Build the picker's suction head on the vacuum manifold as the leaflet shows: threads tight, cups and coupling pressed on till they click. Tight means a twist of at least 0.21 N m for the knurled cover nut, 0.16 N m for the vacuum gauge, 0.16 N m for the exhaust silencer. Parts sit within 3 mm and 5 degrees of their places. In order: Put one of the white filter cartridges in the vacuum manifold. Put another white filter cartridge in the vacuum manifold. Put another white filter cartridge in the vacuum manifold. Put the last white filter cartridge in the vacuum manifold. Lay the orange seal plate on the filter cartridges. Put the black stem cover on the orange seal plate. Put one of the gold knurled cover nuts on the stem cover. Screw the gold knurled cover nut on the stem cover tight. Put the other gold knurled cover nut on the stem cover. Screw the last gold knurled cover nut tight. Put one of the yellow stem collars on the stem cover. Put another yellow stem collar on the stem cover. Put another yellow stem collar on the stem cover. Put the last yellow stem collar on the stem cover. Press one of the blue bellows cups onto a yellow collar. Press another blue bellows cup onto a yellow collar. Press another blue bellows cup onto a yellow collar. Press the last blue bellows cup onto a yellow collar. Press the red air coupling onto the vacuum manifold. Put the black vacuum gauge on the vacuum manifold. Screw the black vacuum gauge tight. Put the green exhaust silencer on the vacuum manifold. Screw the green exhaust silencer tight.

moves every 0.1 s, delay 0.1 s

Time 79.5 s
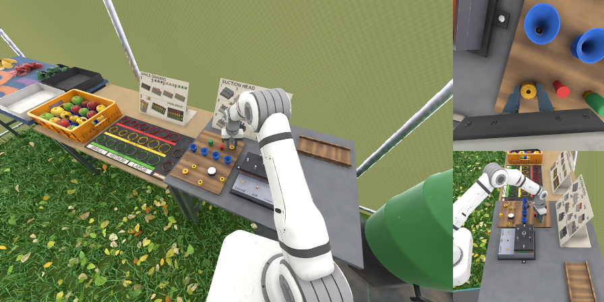C551 R508682403500600500400500498029e525566332

R509479497500498500500
R518472493500496500500
R528470487500491500500
R536470482500486500500
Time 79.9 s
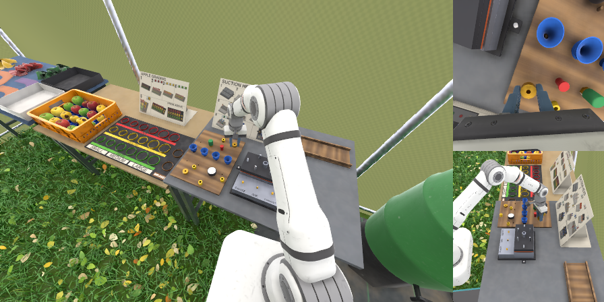C551 R513673401500600501400500494029e527560329

R540473479500483500500
R541476476499481500500
R540479474499480500500
R539480472500480500500
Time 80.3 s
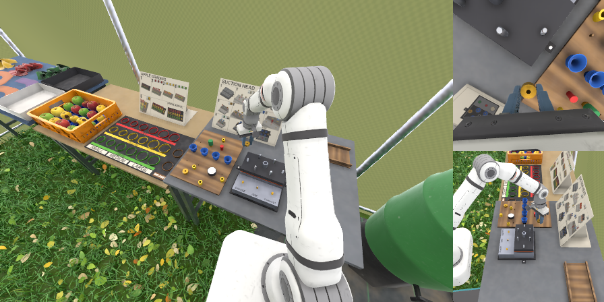C551 R529662392500600501405500469029e536548320

R538482469500481500500
R537484467499481499500
R535486465499480499500
R534487464500480500500
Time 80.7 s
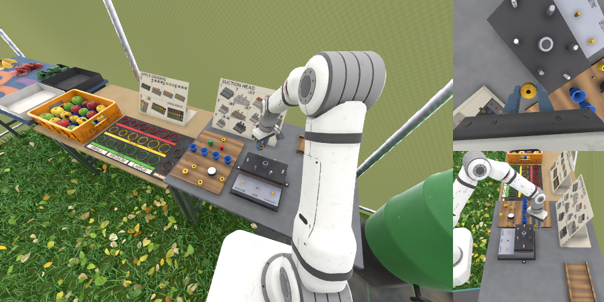C551 R545655379500600501417500444029e544538309

R533489461500481500500
R531492460500481500500
R527497460499482499500
R523502462499485499500
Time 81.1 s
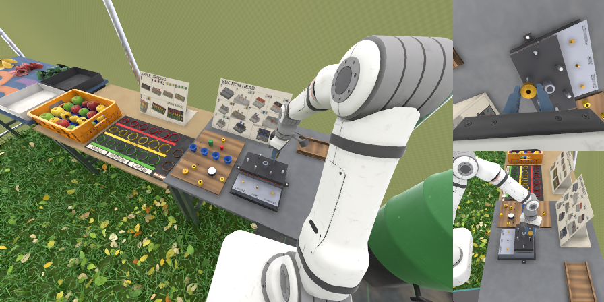C551 R558651363499600501436500423029e550530297

R517508469500490500500
R512512478500495500500
R506512488
R502510495
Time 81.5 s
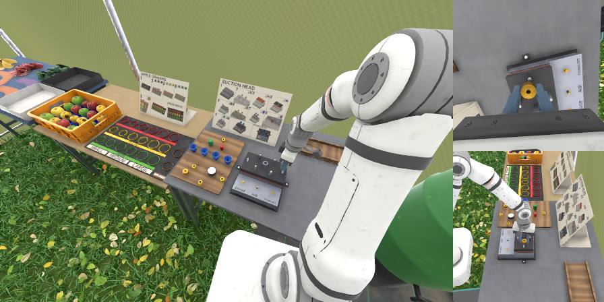C551 R565655351500600501446501416029e553527291

hold
hold
R500499500
hold
R500500500
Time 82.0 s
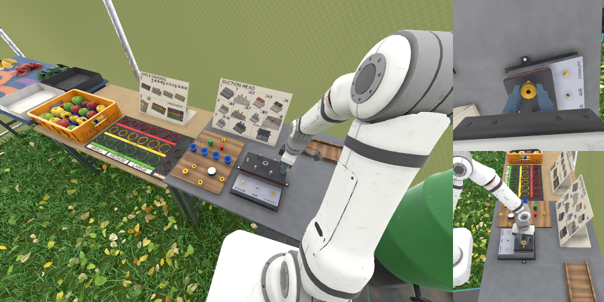C551 R565657351500600501446500416029e554527292

R500501500
R501502499
R501504499
R500505500
R500506500
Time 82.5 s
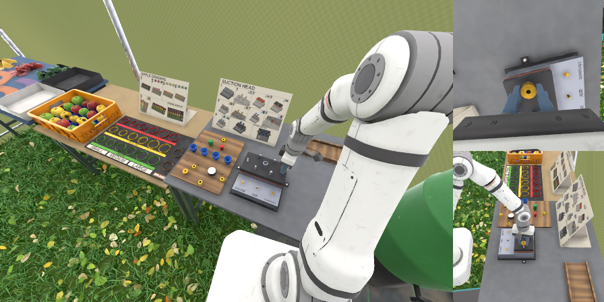C551 R565658350500600500446500416029e554528293

R500505500
R500505500
R500505500
R500506500
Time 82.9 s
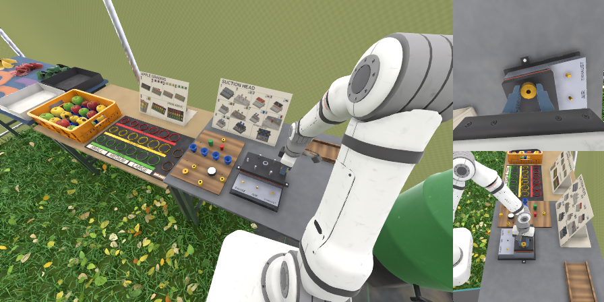C551 R565660351500600501446500416029e554528295

R500505500
R500503500
hold
hold
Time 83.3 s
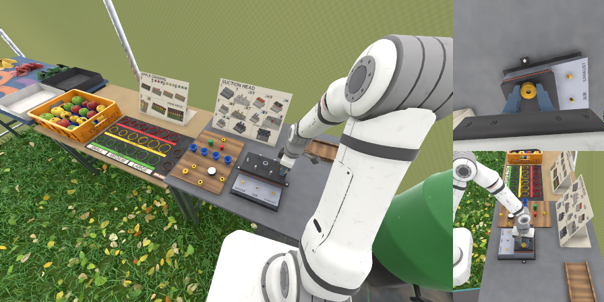C551 R565662351500600500446500416029e555529296

R500502500500523500500
R500502500500546500500
R500502500500557500500
R500502500500558500500
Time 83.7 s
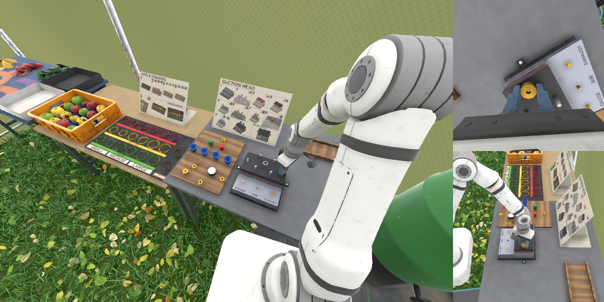C551 R565662351500600501417500444029e554529296

R500502500500558500500
R500502500500559500500
R500502500500559500500
R500502500500559500500
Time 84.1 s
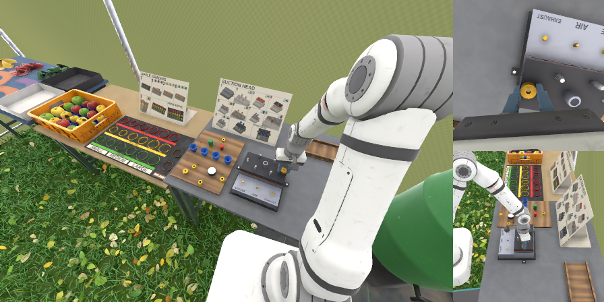C551 R565662351500600501403500524029e555529296

R500502500500558500500
R500502500500558500500
R500502500500559500500
R500502500500559500500
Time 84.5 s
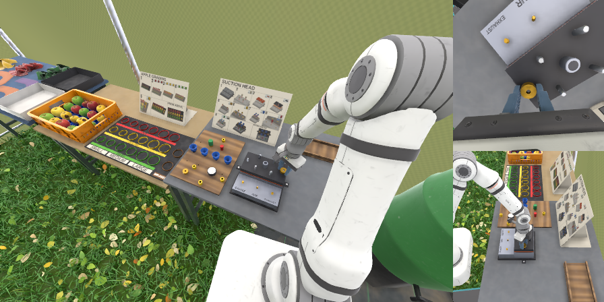C551 R565662351500600501451499587029e555529296

R500502500500558500500
R500502500500558500500
R500502500500559500500
R500501500500559500500
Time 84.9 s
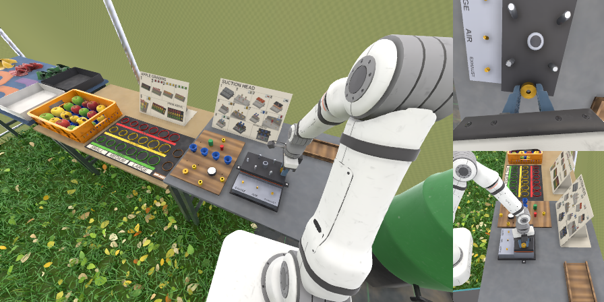C551 R565662351500600501531499595029e554529296

R500501500500559500500
R500501500500558500500
R500501500500558500500
R500501500500555500500
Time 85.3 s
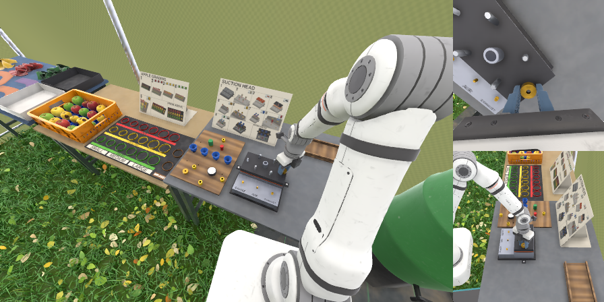C551 R565662351500600501591499541029e554529296

R500501500500536500500
hold
R500500500500503500500
hold
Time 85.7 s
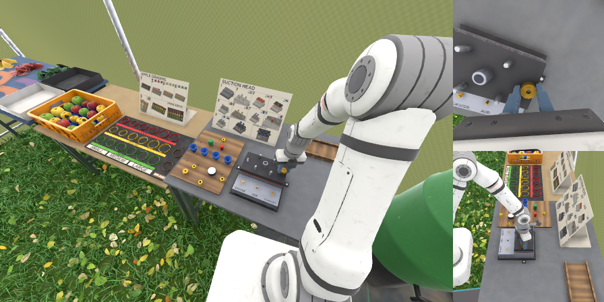C551 R565662351500600501600500501029e554529296

hold
R500501500500500500514
R500501500500500500507
hold
hold
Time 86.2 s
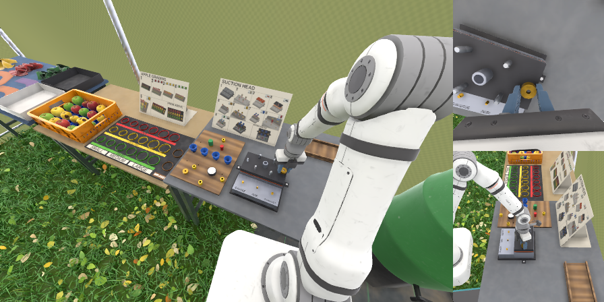C551 R565662351500600501600500500033e554529296

R500499499500496500500
R500499500500477500500
R500500500500456500500
R500500500500445500500
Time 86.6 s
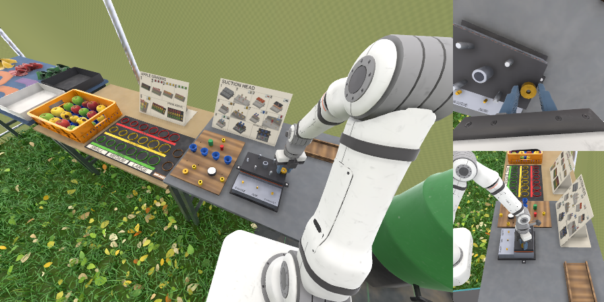C551 R565662351500600501599499513036e554529296

R500500500500442500500
R500500500500442500500
R500500500500442500500
R500500500500442500500
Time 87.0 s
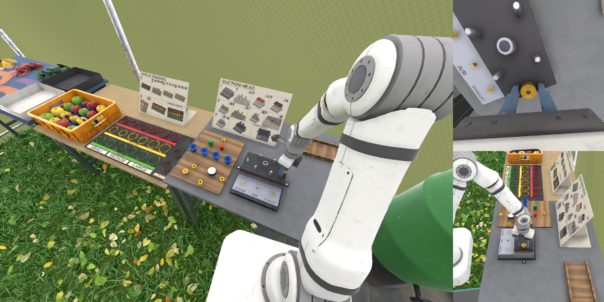C551 R565662351500600501559499581036e554529296

R500500500500442500500
R500500500499442500500
R500500500499442500500
R500500500500442500500
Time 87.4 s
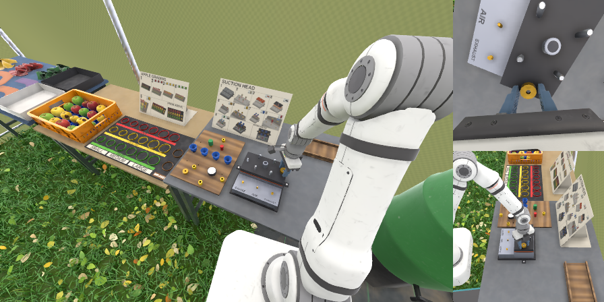C551 R565662351500600501481499598036e554529296

R500499499500442500500
R500499499500442500500
R500500500500442500500
R500500500500442500500
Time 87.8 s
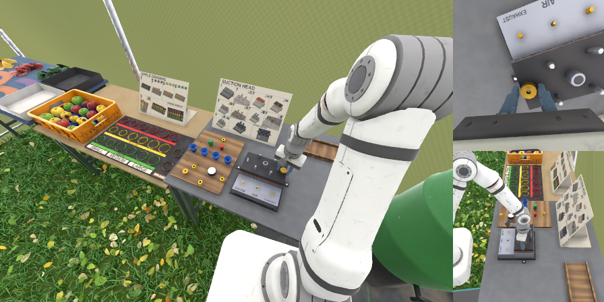C551 R565662351500600501414500552036e554529296

R500500500500442500500
R500500500500442500500
R500500500500442500500
R500500500500442500500
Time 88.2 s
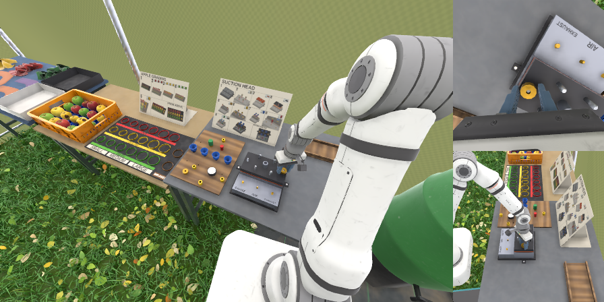C551 R565662351500600501404500472036e555529296

R500500500500442500500
R500500500500442500500
R500499500500442500500
R500499500500442500500
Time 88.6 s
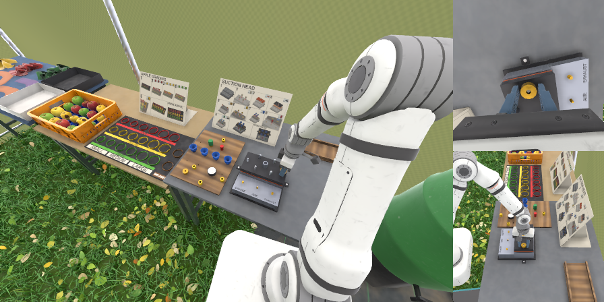C551 R565663351500600501456501410036e555529296

R500500500500442500500
R500500500500442500500
R500500500500442500500
R500500499500442500500
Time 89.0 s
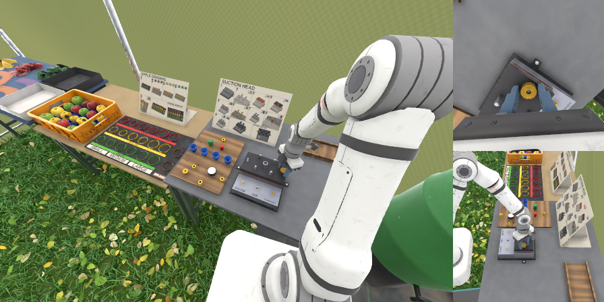C551 R565662351500600500537500407036e555529296

R500500499500446500500
R500500500501465500500
hold
R500500500500498500500
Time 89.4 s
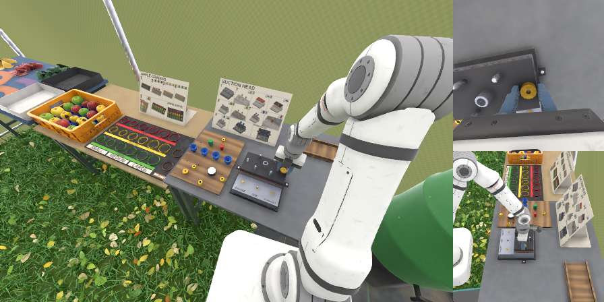C551 R565662351500600501589500453036e554529296

R500499500500500500464
hold
hold
hold
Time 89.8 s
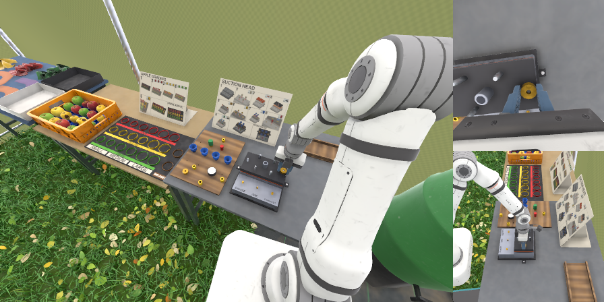C551 R565662351500600501589500455027e554529296

R500500500500504500500
R500500500500523500500
R500500500500544500500
R500500500500556500500
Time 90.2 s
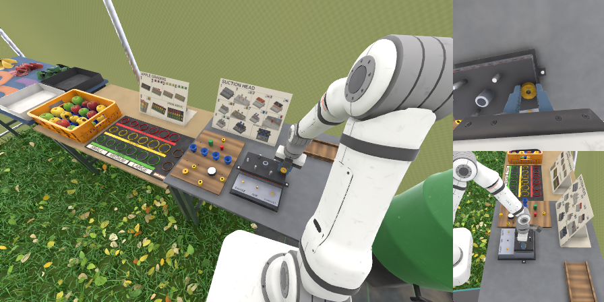C551 R565662351500600501583500445027e554529296

R500500500500558500500
R500500500500558500500
R500500500500558500500
R500500500500558500500
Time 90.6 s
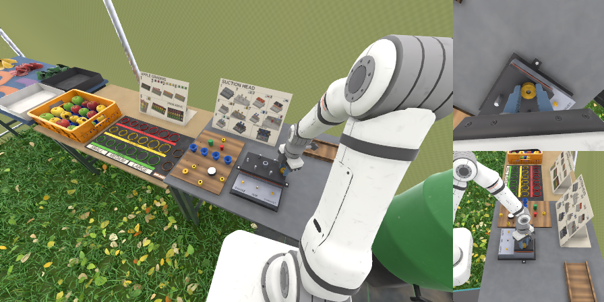C551 R565662351500600501517501401027e554529296

R500500500500558500500
R500500500500558500500
R500500500500558500500
R500500500500558500500
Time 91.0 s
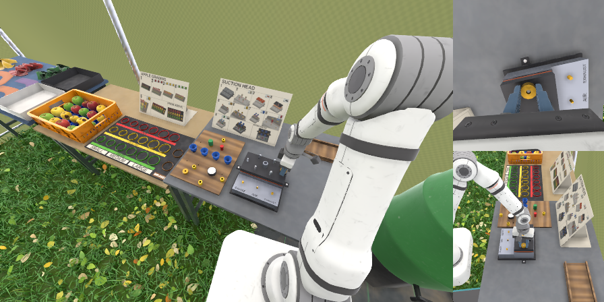C551 R565662351500600501439501421027e554529296

R500500500500558500500
R500500500500558500500
R500500500500558500500
R500500500500558500500
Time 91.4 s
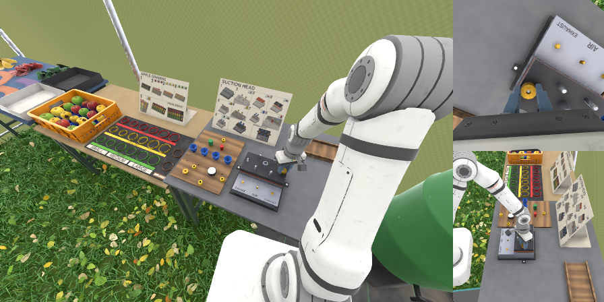C551 R565662351500600500400500492027e554529296

R500500500500558500500
R500500500500558500500
R500500500500558500500
R500500500500558500500
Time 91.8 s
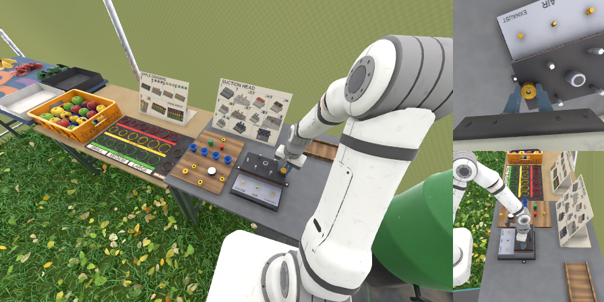C551 R565662351500600500427500568027e555529296

R500500500500558500500
R500500500500558500500
R500500500500558500500
R500500500500558500500
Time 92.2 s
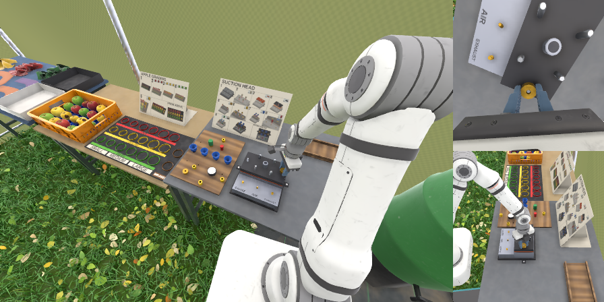C551 R565663351500600501500499600027e555529296

R500500500500558500500
R500500500500558500500
R500500500500558500500
R500500500500558500500
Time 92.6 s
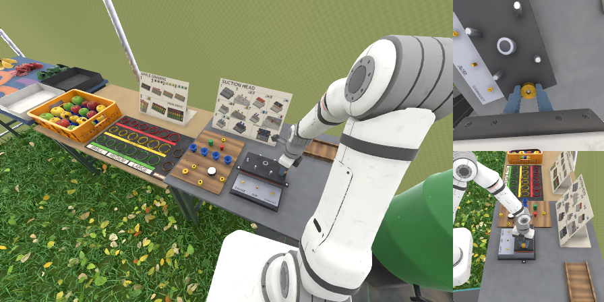C551 R565663351500600501574499567027e555529296

R500500500500554500500
R500500500500535500500
R500500500500514500500
hold
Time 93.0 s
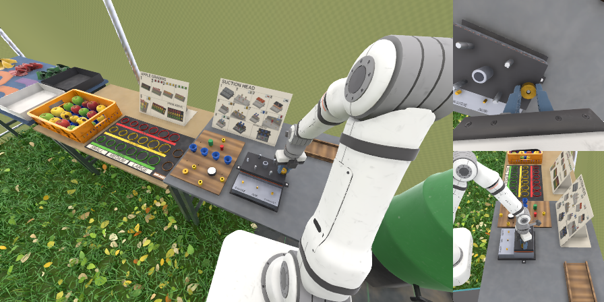C551 R565663351500600501600500503027e555529296

hold
R500500500500500500514
R500500500500500500509
hold
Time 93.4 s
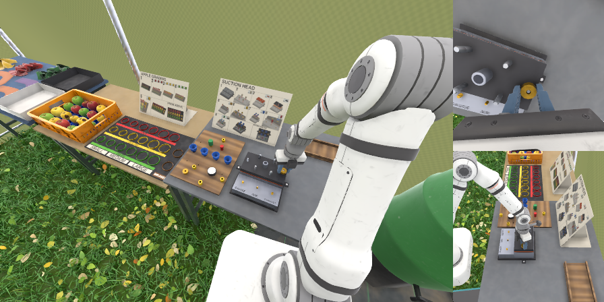C551 R565663351500600501600500501034e555529296

hold
R500500499500497500500
R500500499500478500500
R500500500500458500500
R500500500500448500500
